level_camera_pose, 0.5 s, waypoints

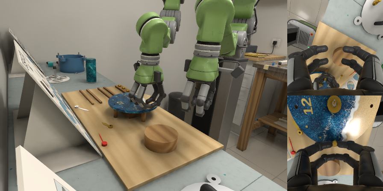R 28 263 604, 1 100 2, 84 -2 55, 10, tips 18 -13 131, 18 13 131, -18 6 131, -18 -6 131. L 157 213 480, 0 100 0, -52 0 -85, 33, tips 18 25 131, 18 -25 131, -18 -25 130, -18 24 131. Base. Camera 340, 2 35 94, 100 -6 0
R507566401501600502584498555010t500500500i500500500m500500500r500500500 L539553370500600500448500415033t500500500i500500500m500500500r500500500 B500500500

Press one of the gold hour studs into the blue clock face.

R507567401501600502584498555000t500503498i500494497m500494496r500507496 Li500500501
